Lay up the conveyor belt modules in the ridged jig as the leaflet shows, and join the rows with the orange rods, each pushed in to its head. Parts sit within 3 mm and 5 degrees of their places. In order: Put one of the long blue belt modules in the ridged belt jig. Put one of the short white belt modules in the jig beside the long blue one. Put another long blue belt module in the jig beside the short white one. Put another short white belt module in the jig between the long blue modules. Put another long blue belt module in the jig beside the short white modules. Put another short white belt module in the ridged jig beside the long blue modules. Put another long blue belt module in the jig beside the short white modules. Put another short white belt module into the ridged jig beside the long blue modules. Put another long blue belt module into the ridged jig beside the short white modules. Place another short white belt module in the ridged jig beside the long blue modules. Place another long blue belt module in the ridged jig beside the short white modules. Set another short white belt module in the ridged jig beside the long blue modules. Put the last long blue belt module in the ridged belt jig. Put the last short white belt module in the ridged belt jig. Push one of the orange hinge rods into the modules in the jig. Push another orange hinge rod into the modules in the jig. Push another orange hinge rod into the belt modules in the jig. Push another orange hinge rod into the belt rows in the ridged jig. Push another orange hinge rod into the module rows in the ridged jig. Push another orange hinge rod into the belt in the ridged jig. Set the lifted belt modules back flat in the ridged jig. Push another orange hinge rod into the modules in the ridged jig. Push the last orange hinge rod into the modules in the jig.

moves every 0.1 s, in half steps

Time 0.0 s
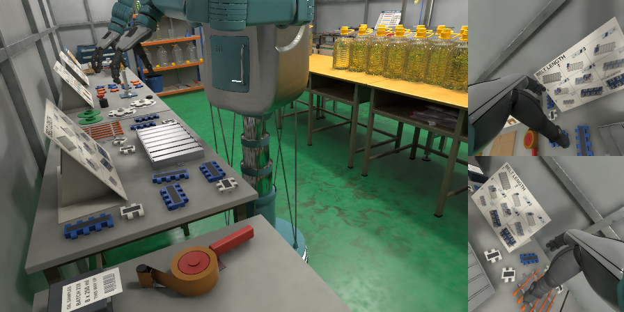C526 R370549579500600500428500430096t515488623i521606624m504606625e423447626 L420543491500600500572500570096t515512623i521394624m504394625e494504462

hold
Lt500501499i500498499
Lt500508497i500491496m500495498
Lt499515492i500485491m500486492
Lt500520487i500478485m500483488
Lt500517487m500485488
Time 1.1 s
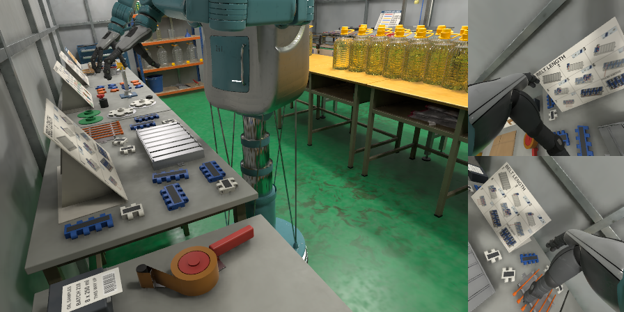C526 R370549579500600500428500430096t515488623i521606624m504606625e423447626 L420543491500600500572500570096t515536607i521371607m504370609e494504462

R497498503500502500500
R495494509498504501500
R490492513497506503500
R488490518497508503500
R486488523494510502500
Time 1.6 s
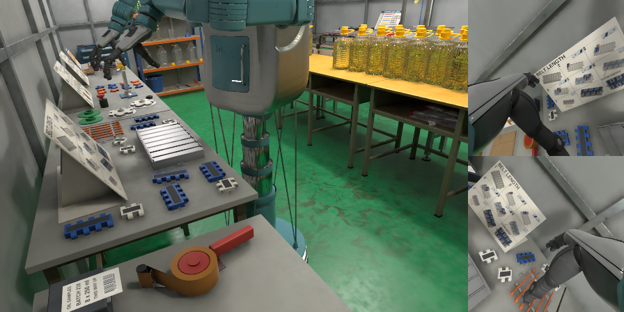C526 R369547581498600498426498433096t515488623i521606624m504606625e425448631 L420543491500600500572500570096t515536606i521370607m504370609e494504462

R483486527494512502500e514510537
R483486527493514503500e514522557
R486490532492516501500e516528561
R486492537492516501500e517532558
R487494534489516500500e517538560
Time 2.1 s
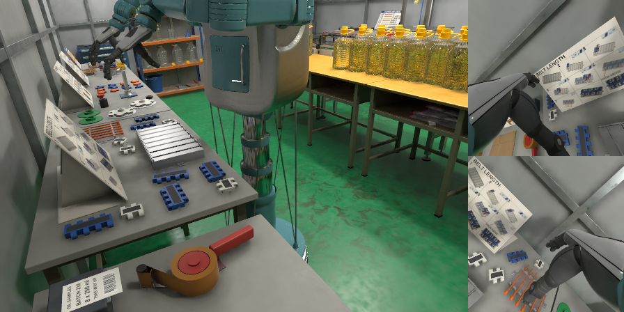C526 R364544590496599491417491445096t515488623i521606624m504606625e429453644 L420543491500600500572500570096t515536606i521370607m504370609e494504462

R489498529488516498500e516544561
R491504526489516496500e511552561
R495508519489514494500e508560558
R496512511486512493500e506568554
R500516500486508493500e501572548
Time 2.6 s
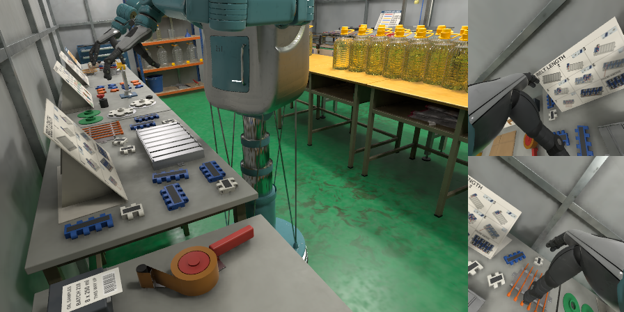C526 R363546594498598479410490458096t515488623i521606624m504606625e432468660 L420543491500600500572500570096t515536606i521370607m504370609e494504462

R502518490487506490500e493576540
R504518479489502490500e488578532
R507518466489498490500e481580521
R509514455491494489500e475578513
R510508448492490491500e468574501
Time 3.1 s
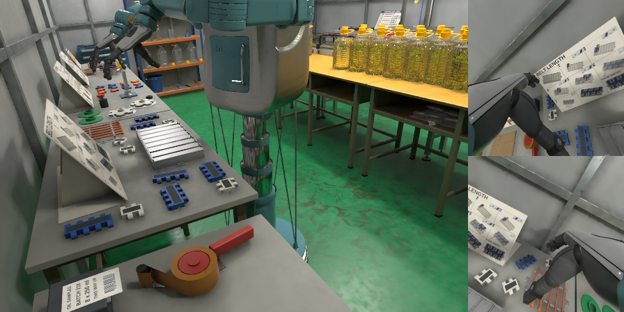C526 R365550586508595469410494457096t515488623i521606624m504606625e428489667 L420543491500600500572500570096t515536606i521370607m504370609e494504462

R512504442494486492500e464566492
R514498437495484493500e461560484
R517490434498482494500e457550477
R516482432501480497500e452538469
R516478436504478500500e453526466
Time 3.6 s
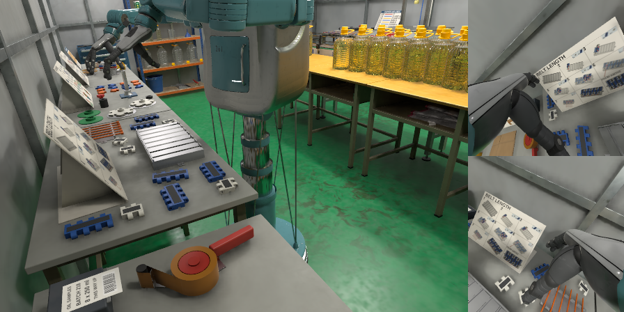C526 R369547569518594470418497443096t515488623i521606624m504606625e417504662 L420543491500600500572500570096t515536606i521370607m504370609e494504462

R516472441506478504500e454516463
R518468446507480506500e459508461
R518464451508480508500
R516462456510480509500
R513462464511482510500e468488462
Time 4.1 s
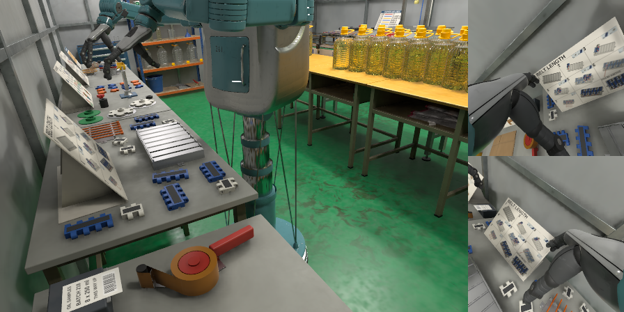C526 R373538556517597481430498428096t515488623i521606624m504606625e406506652 L420543491500600500572500570096t515536606i521370607m504370609e494504462

R511462471512484512500
R509462476512488512500
R509464481512490512500
R507464486512490512500e489462479 Le499500498
R505468491511492510500e495454485
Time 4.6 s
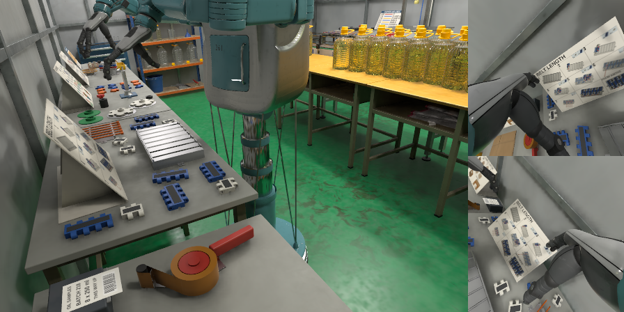C526 R375530551508599492438499421096t515488623i521606624m504606625e400502644 L420543491500600500572500570096t515536606i521370607m504370609e494503462

R504468494511494510500e495458485
R503470497509496511500e496470486
R501476497508496508500e497478488
R502486499504498505500
R500492500503498503500
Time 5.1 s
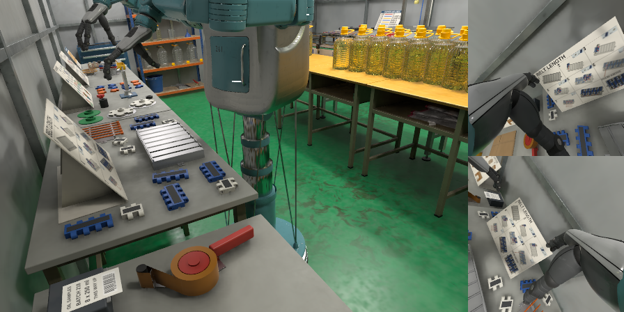C526 R376524550501600499441500419096t515488623i521606624m504606625e399494640 L420543491500600500572500570096t515536606i521370607m504370609e494504462

R500496500
R500498500501500502500
hold
hold
hold
Rt500496499i500505498m500502499
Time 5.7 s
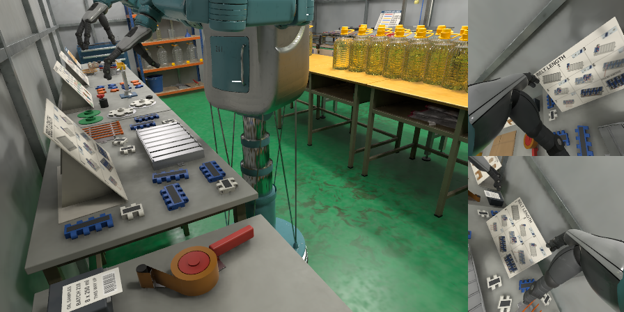C526 R376523550500600500441500419096t515488623i521606624m504606625e399494640 L420543491500600500572500570096t515536606i521370607m504370609e494504462

Rt500488495i500514493m500509495
Rt499481489i500519488m500513491
Rt501480486i500518486m500520485
Rt501486488i500513489
Rt503493492i500507492m500511491
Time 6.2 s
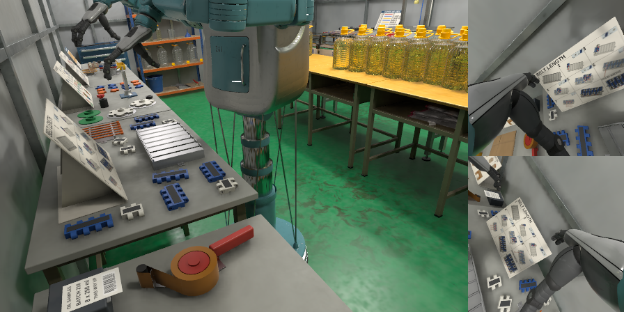C526 R376523551500600500441500419096t516465608i521628609m504627610e399494640 L420543491500600500572500570096t515536606i521370607m504370609e494504462

Rt500498496
hold
Rm500501500 L501502497t500497503i500503503m500504503
Rt499500500 L509508492t500491508i500509508m500509508
L522518480t500492507i500502501m500502500
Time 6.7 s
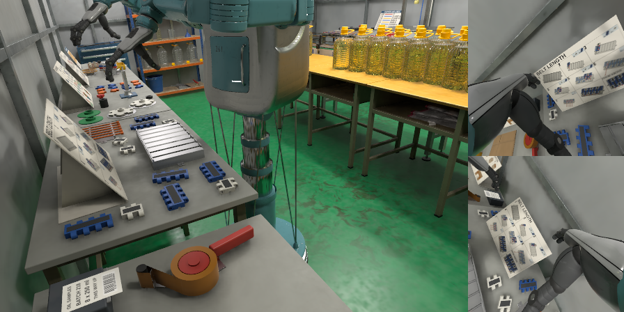C526 R375523551500600500441500419096t515464606i521629607m504631608e399494640 L421544490500600500572500570096t515531611i521375612m504375613e495504461

L537532464t500488507i500509504m500505501
L550542450497498499500t500499500i500504503m500504503
L559552440497496497500t500501500i500502503m500503504e563522455
L565556435496496495500t500503499i500500502m500502503
L569560433496496495500t500500501i500502502m500502502
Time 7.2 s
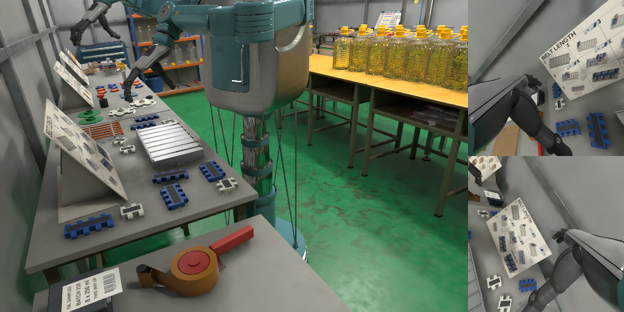C526 R376523551500600500441500419096t515464606i521629607m504631608e399494640 L436556475502600497570501571096t515528614i521379615m504379616e509510451

L567560434495496498500t500498501m500501500
L566558432495496498500t500488505i500511505m500506502
L565558435496496495500t500499500i500501500m500501500e578518475
L561554439t500495502i500504501m500502501e573512481
L555546446497498497500t500505498i500495498m500498500
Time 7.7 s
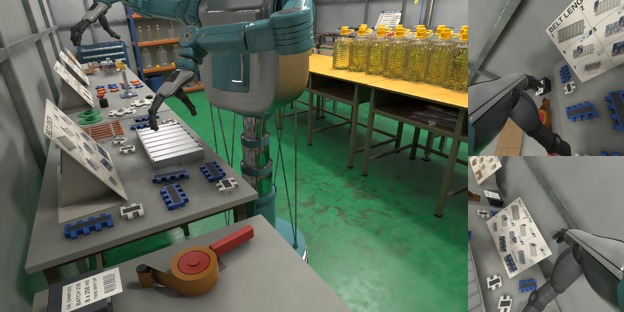C526 R376523550500600500441500419096t515464606i521629607m504631608e399494640 L453572457504600494568502573096t515522617i521385617m504382617e530517443

L545538454
L535530465
L524522474
R500500500 L517516484
L509508492
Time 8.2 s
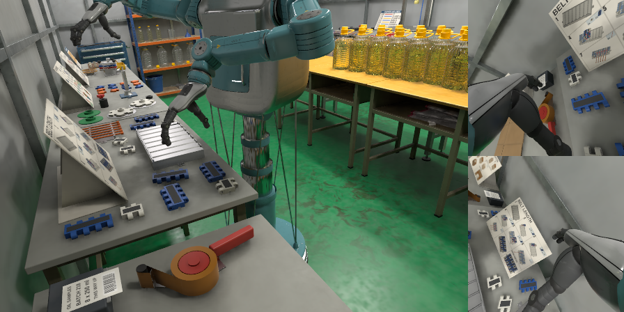C526 R376523550500600500441500419096t515464606i521629607m504631608e399494640 L460578450505600493568502574096t515525616i521381616m504381617e541519442

L505502496
hold
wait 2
R500502500 L500502500
R500510500e497522497 L500512500e502532504
R499526498e491548493 L498526501e505568507
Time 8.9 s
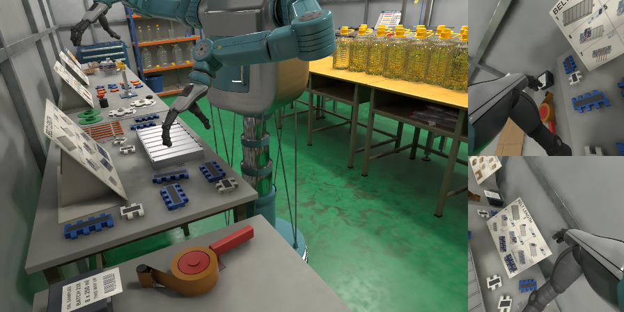C526 R376523550500600500441500419096t515464606i521629607m504631608e399495640 L461578450505600493568502574096t515525615i521381616m504381617e542522442

R499542498e490564491 L499542498e506592508
R499552498e491570493 L499552498e505600511
R498556501e491570495 L500558500e503598512
R498548501e494562496 L500548500e500584509
R500544500e493558494 L500544500e499578507
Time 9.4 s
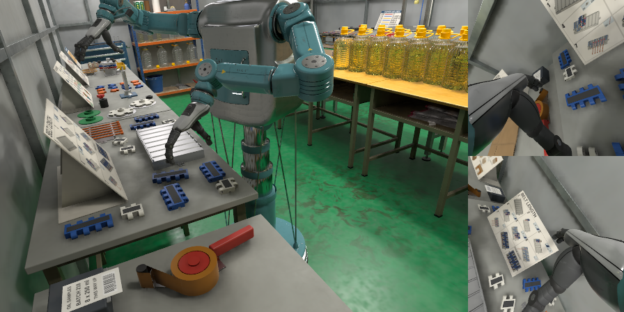C526 R375537550500600500441500419096t515464606i521629607m504631608e396513638 L461592449505600493568502574096t515525615i521381616m504381617e544546444

R502544499e493558494 L500544500e499578507
R500544500e493560494 L500544500e498580510
R500540500e492558492 L500540500e497582512
R501532502e492556491 L500532500e494578511
R503516501e492542491 Le493562514
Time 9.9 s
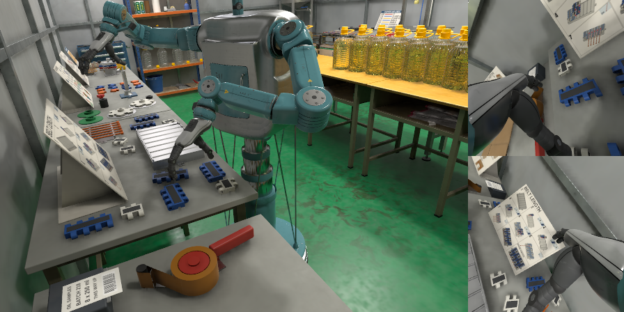C526 R375548550500600500441500419096t515464606i521629607m504631608e394529637 L461603449505600493568502574096t515525615i521381616m504381617e544568447

Re495520493
hold
hold
L500504500
hold
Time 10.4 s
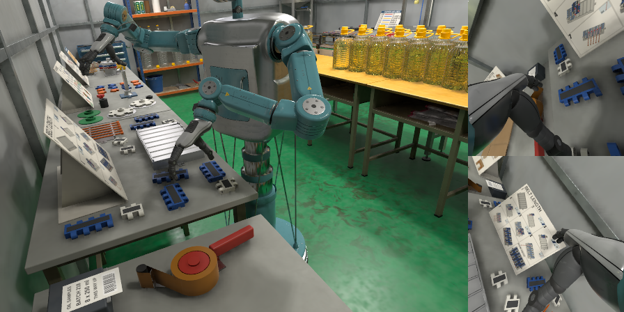C526 R376548550500600500441500419096t515464606i521629607m504631608e394531636 L461603449505600493568502574096t515525615i521381616m504381617e543572448

B499501496
B497505486
B494509473
B490513460
B488517449
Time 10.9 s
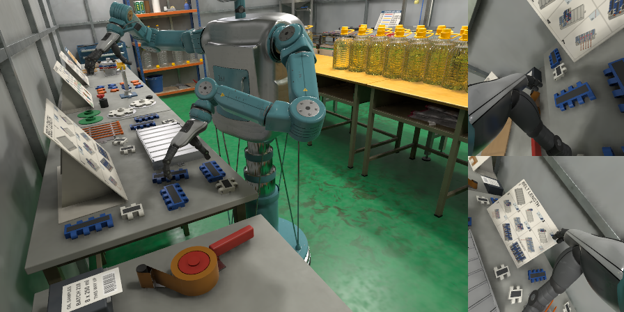C526 R379549560500600500435500424096t515464606i521629607m504631608e404531644 L456604453504600492573502568096t515525615i521381616m504381617e538572445

B486521440
B485523433
L502500499 B484525429
B483525427
R500500500 B484525428
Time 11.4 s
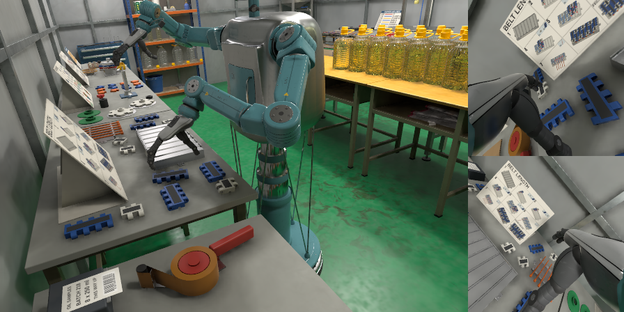C526 R397548590500600500418500443096t515464606i521629607m504631608e442531665 L444604467502600491588502547096t515525615i521381616m504381617e521572438

B485524432
B486521438
B488518446
B490515456
B492511468
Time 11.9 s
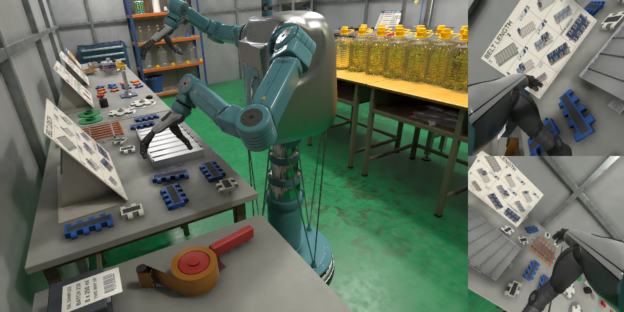C526 R419548612500600500407500463096t515464606i521629607m504631608e479531674 L436603481500600491596502526096t515525615i521381616m504381617e505572435

B496506481
hold
hold
hold
hold
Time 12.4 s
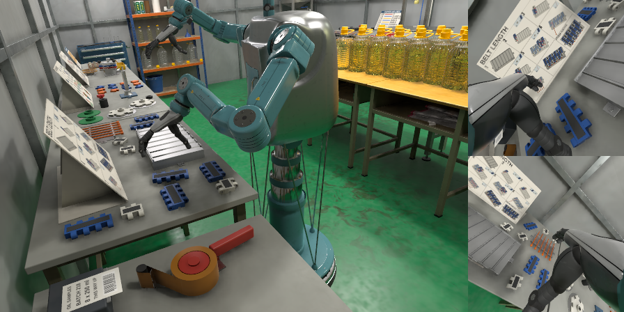C526 R421549614500600500406500466096t515464606i521629607m504631608e485531675 L435604483500600491597502523096t515525615i521381616m504381617e503572435

L500510500
L498524501
L498540501
L496548502500502500500
L496546502
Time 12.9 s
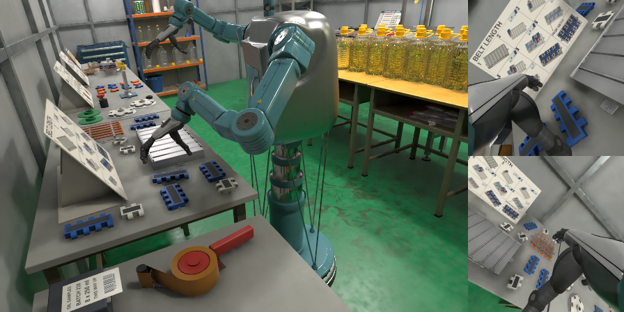C526 R422548614500600500406500466096t515464606i521629607m504631608e485531675 L435611483500600491597502522096t515526615i521381616m504381617e505574436

L498538501
L499528503
L499518503
L498508501
L500504500
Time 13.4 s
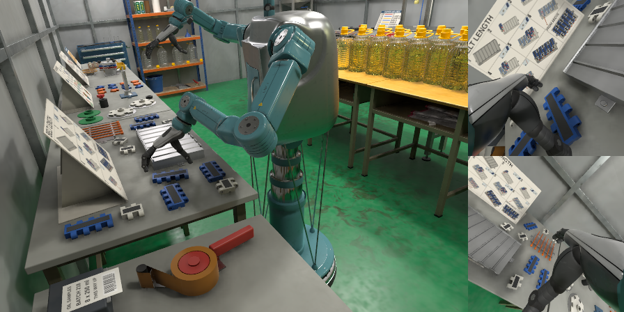C526 R422548614500600500406500466096t515464606i521629607m504631608e485531675 L434618484500600491598502522096t515526615i521381616m504381617e506577437

L500502500
L500502500
hold
hold
hold
L500512500
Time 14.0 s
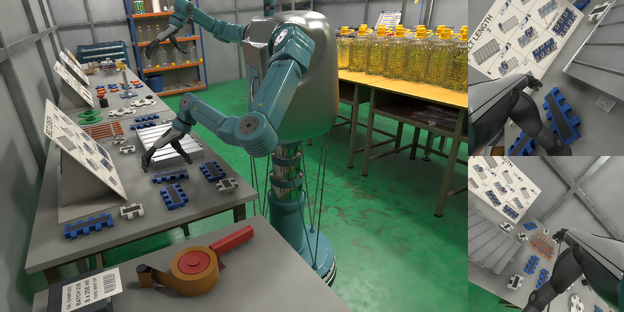C526 R422548614500600500406500466096t515464606i521629607m504631608e485531675 L434618484500600491598502522096t515526615i521381616m504381617e506577437

L498524501498500501500
L499532503
L501532502
L500526500
L500518500
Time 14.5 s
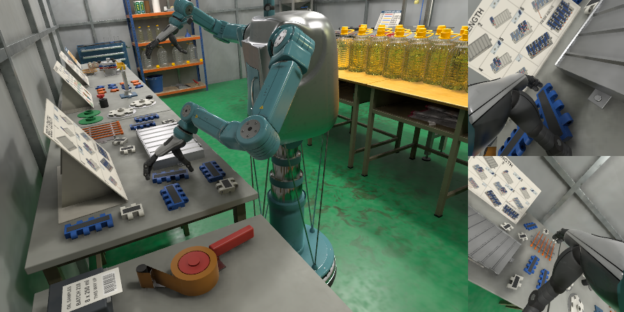C526 R422548614500600500406500466096t515464606i521629607m504631608e485531675 L434626484500600490598503522096t515526615i521381616m504381617e508579439

hold
hold
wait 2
Lt500498501i500504502m500502502
Lt500495503i500506504m500504503
Lm500505504
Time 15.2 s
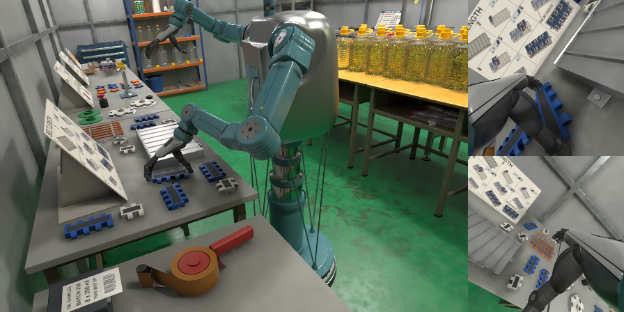C526 R422548614500600500406500466096t515464606i521629607m504631608e485531675 L434626484499600491598503522096t515523617i521385619m504383619e508580439

Li500505503m500505503
Lt501500500i500506503m500505503
Lt500503498i500501501m500506503
Lm500505503
L500502500m500505503
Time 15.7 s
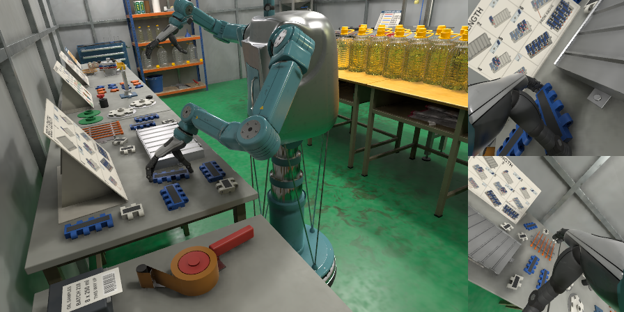C526 R422548614500600500406500466096t515464606i521629607m504631608e485531675 L434626484499600490597503522096t515525616i521387621m504390624e508580439

Lt500496502i500504502m500500499
Lt500492503i500507502m500501499
Lt500490504i500508502m500502499
Lt500493503m500504501
Li500507503m500505501
hold
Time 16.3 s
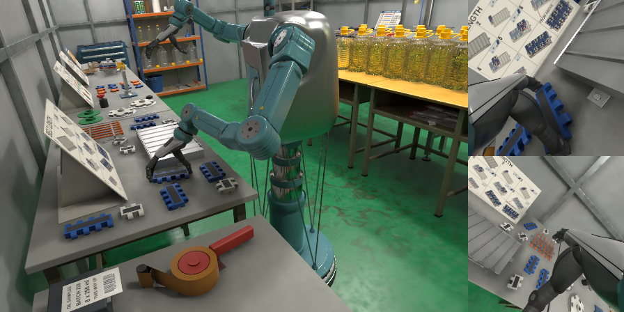C526 R422548614500600500406500466096t515464606i521629607m504631608e485531675 L434626484500600491598502522096t515521618i521389621m504390623e508580439

Lt500495501
R499502498t500502503i500498503m500497503 L500498500
R494508492t500508507i500492507m500491507 L500488500
R488518481t500511510i500489510m500487510 L498472501e489488496
R479532466t500510508i500487510m500487510 L498448510500494500500t499497501i500509503e477484501
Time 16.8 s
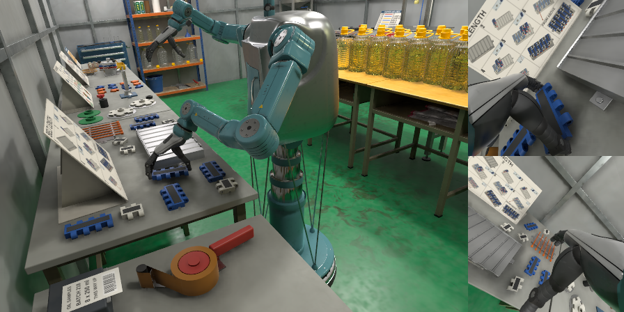C526 R420551612500600500406500466096t515472614i521621615m504621616e483532674 L434622484500600490597503523096t516520618i521388621m504390623e507579438

R470544452t500508505i500487508m500488508 L495434524500488500500
R464554442t500506503i500485508m500488507 L487442556500484500500
R460562432t500504502i500487506m500487505 L482460584500482500500
R456564430t500504502i500490504m500488503 L481478591499482498500
R456564430t500505503i500491502m500489501 L482490584499484498500
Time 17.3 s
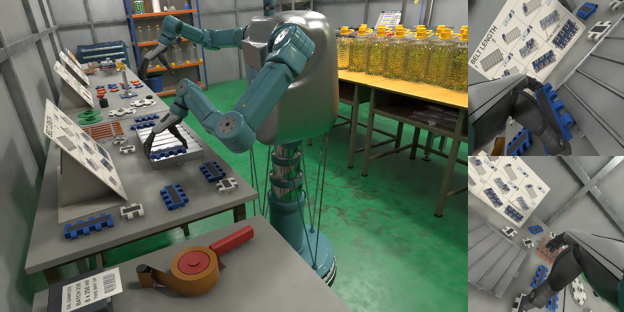C526 R409567595501600500406501466096t515481619i521602625m504602625e469538665 L430611502501600491593502537096t516521618i521389622m504391623e493580453

R457564427t500508504i500491501m500489500 L485496570500488500500e458502569
R457564427499502503500t500508504m500490500 L487498556
R458566429t500511503i500495500m500495500 L491498539
R456566430t500511502i500495500m500496500 L497500528
R456564430m500498500 L498500516
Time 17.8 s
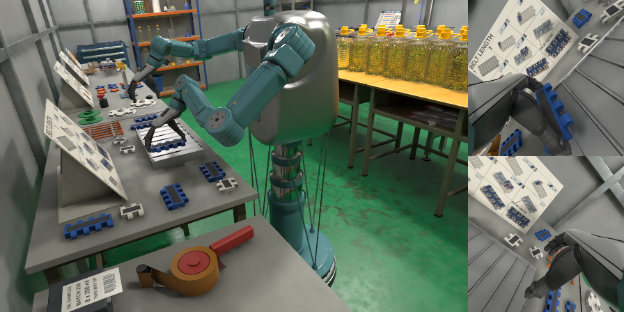C526 R398584576500600500406500467081t515496624i521592625m504591625e457548649 L428611514502600491591502541096t516521618i521389622m504391623e486581466

R455564428500502500500t500506500
R455564428t500505500i500499500e471524428 L499498503i499507502
R456564430t500505500
R457562431i500497500m500499500
R460564432t500509501i500494500m500497500
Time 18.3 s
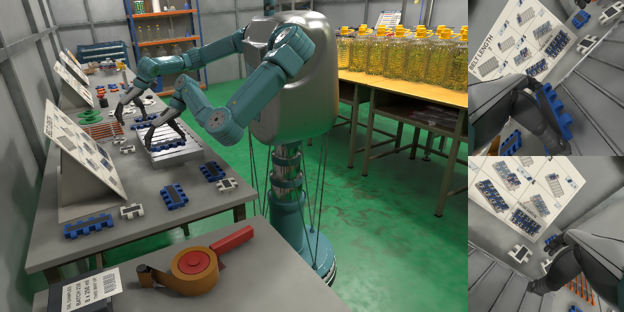C526 R387600558501600501405501468073t515502624i521590625m504590625e449555628 L428611514502600491591502541096t516521618i521390621m504391623e485581467

R463558440t500501500i500501500m500501500
R467552449i500502500m500501500
R474544461 L500500500
R482538473t500499500
R488528488
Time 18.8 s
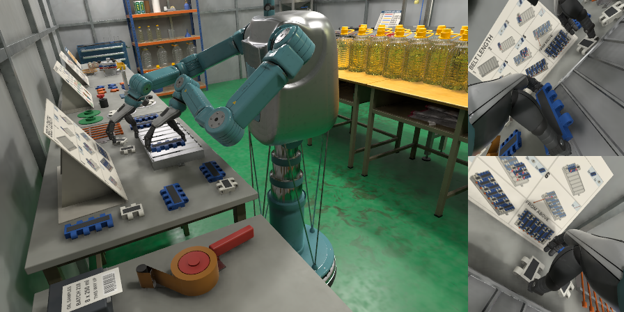C526 R379614545501600501405501468071t515503624i521590625m504590625e448560611 L428611514502600491591502541096t516521618i521390621m504391623e485581467

R496520495
R497512499
R500506500
R500502500
hold
hold
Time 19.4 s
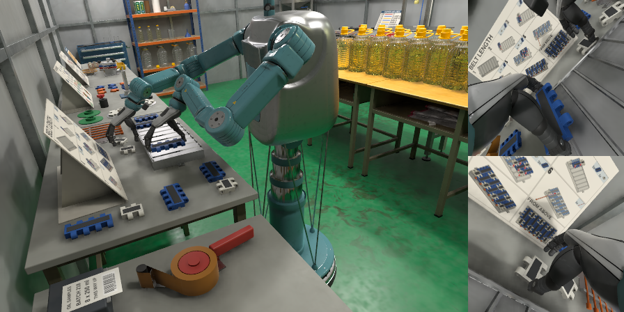C526 R379616545500600500405500468071t515504625i521590625m504590625e448561609 L428611514502600491591502541096t516521618i521390621m504391623e485581467

R500512500 L500502500
R500524500 L498504501
R500534500498500501500 L498506501
R500534500 L500504500
R500528500 L500502500
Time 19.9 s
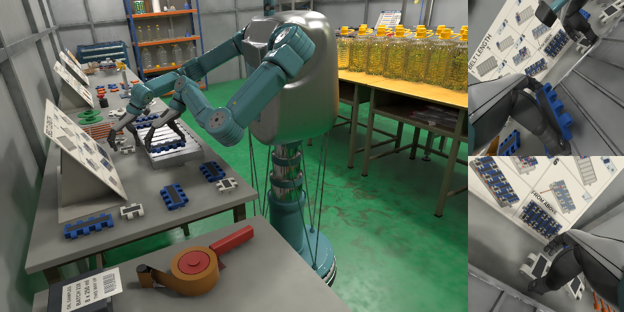C526 R379622545500600499405500468071t515504625i521590625m504590625e450564608 L428612514502600491591502541096t516521618i521390621m504391623e486581467

R501518502
hold
R500502500
hold
R500500500
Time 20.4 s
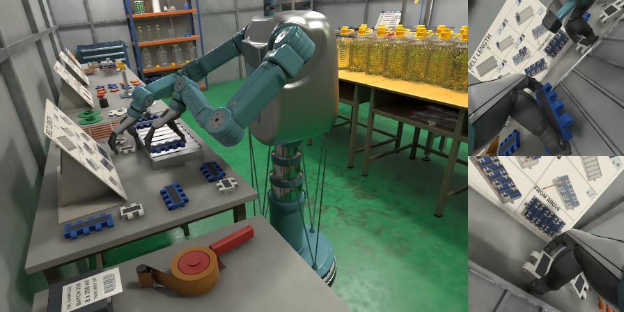C526 R379625545500600499405500468071t515504625i521590625m504590625e450565608 L428612514502600491591502541096t516521618i521390621m504391623e486581467

Rt500502500i500497500m500497500 L500500500
Rt500504500i500495500m500495500 L500502500
Ri500495500m500495500 L500504500
Rt500504500i500495500m500495500 L500506500
Rt500504500i500495500m500495500 L500506500
Rt500504500i500495500m500495500 L500508500
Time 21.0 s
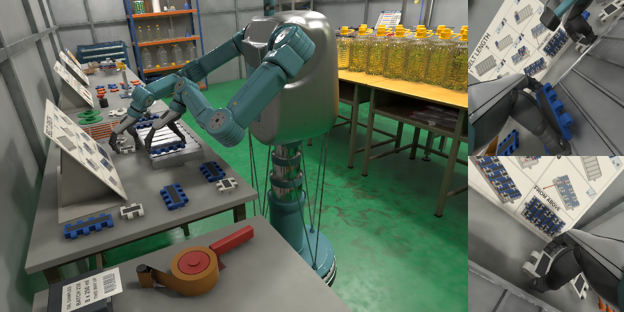C526 R379625545500600499405500468060t515508625i521583625m504583625e450565608 L427613514502600491591502541096t516521618i521390621m504391623e486582467

Rt500504500i500495500m500495500 L500508500
Rt500499500i500499500m499500500 L500508500
Rt500504500i500498500m500499500 L500508500
Rt500509500i500496500 L500508500
Rt500510499i500495499m500497499 L500508500
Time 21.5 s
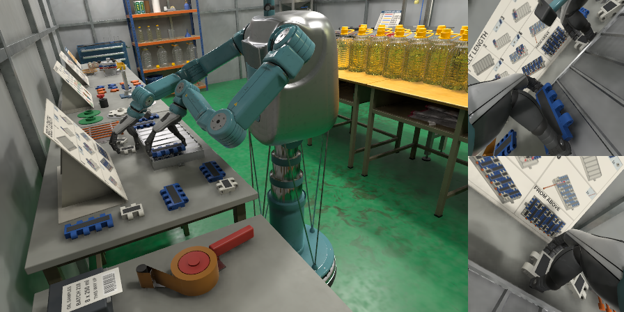C526 R379625545500600499405500468056t515510625i521581626m504581625e450565608 L427615514502600491591502541096t516521618i521390621m504391623e487582467

Rt500510499i500494499m500496499
Ri500493499
hold
hold
Lt498498501i500503502m500502501
Lt500501500i500500501m500500501
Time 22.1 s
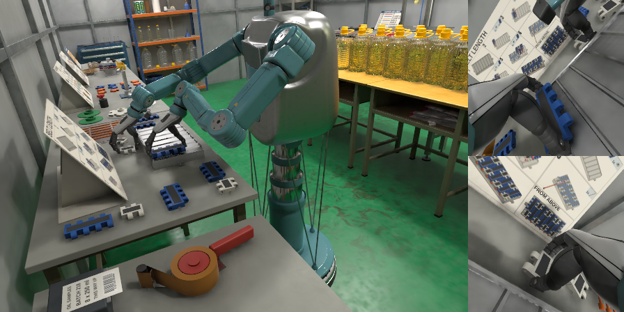C526 R379625545500600499405500468055t515510624i521580625m504581625e450565608 L427616514501600491591502541096t515521618i521389621m504391623e487583467

Lt498501499i500500499m500499499
Lt502502499i500500498m500498498
L500502500t500502499i500496497m500498498
Lt502503498i500493495m500497498
Lt499504497i500493495m500492495
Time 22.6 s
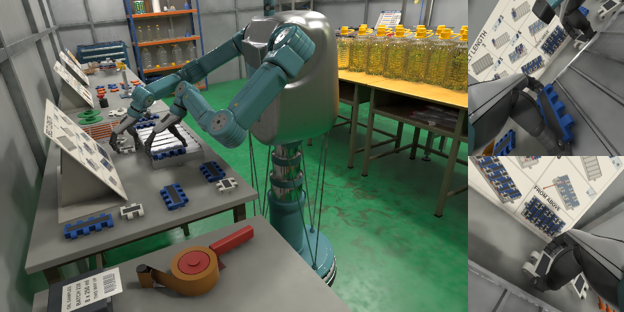C526 R379625545500600499405500468055t515510624i521580625m504581625e450565608 L427616514502600491591502541096t516524617i521387620m504388622e487583467

Lt498502499
Lt499500500
hold
Rt502510500
hold
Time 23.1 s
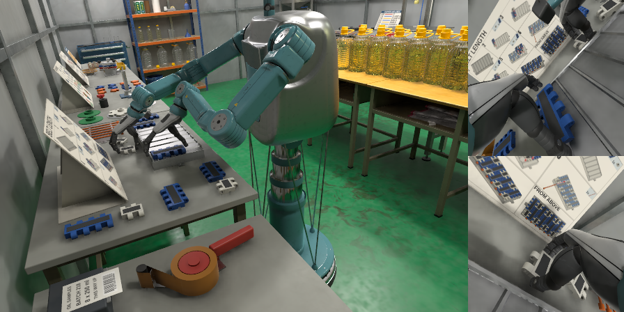C526 R379625545500600499405500468055t515510624i521580625m504581625e450565608 L427616514502600491591502541096t515526616i521381616m504381617e487583467

hold
R500486500 L501486497
R500468500e491482510 L503474492500502500500
R502442499e486472519 L508476473500512500500
R510424498499498503500e487470525 L512484453500524500500
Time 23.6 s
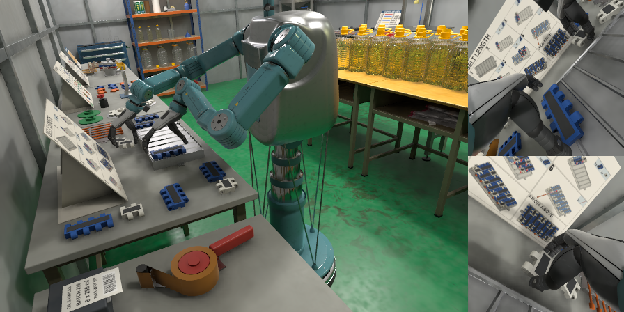C526 R379616545499600499405499468055t516510625i521580625m504580625e449562610 L429612510501600491594502535096t515526616i521381616m504381617e487582464

R537420486500498504500t499510499 L514490446500532500500
R567430479500496504500 L515496450500536500500
R591460473498496505500 L514500452500538500500
R602484469498496505500 L512500453500538500500e542472425
R609498466499496503500 L512502453500538500500
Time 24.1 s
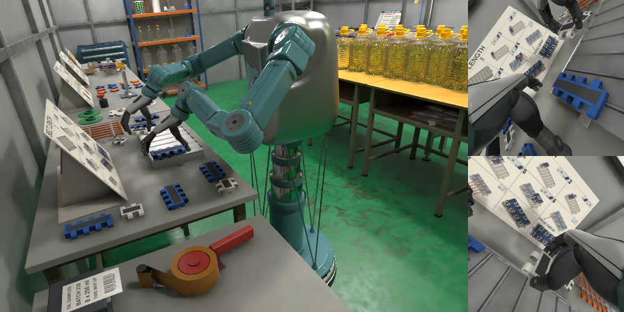C526 R400604538494600498407493465055t515510624i521580625m504581625e449561618 L432611497497600491600503501096t515526616i521381616m504381617e497576443

R611502465499496503500e509520500 L512502453502538499500
R611504465497496503500e508520492 L512502453502538499500
R609504466498496505500e508522483 L512502453500536500500
R609504466498496505500 L512502453500536500500
R607502466497496503500 L512502453500538500500
